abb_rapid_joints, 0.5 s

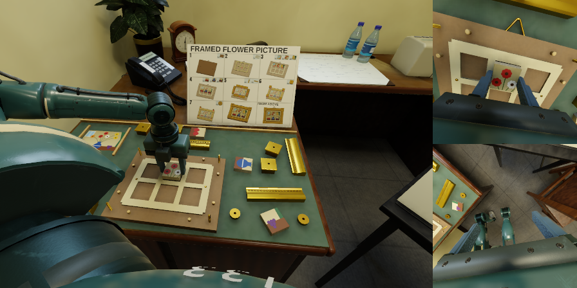R joints 116 50 -93 116 -67 97 -112, 373 -185 1047, 0 0 -100, 0 -100 0, 110. L joints 70 86 -90 119 79 -73 64, 335 393 801, 0 0 -100, 50 -87 0, 51. Torso joints 339. Base. Head 37 43. Camera 95 50 1272, 58 44 -68, 61 -80 0
T_ROB_R: MoveAbsJ [116.2,49.6,-93.1,116.4,-67.2,97.5,-112.2], vmax, fine, tool0;
T_ROB_R: g_MoveTo 110.0;
T_ROB_L: MoveAbsJ [69.8,86.4,-90.0,118.6,79.1,-73.0,63.8], vmax, fine, tool0;
T_ROB_L: g_MoveTo 50.9;
Set_torso [339.0];
Set_base [0.0,0.0,0.0];
Set_head [37.3,43.0];

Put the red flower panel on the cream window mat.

T_ROB_L: MoveAbsJ [69.0,85.9,-90.5,118.1,78.4,-71.9,64.0], vmax, fine, tool0;
T_ROB_L: g_MoveTo 40.9;
Set_base [-0.1,0.1,0.0];
Set_head [37.1,43.0];
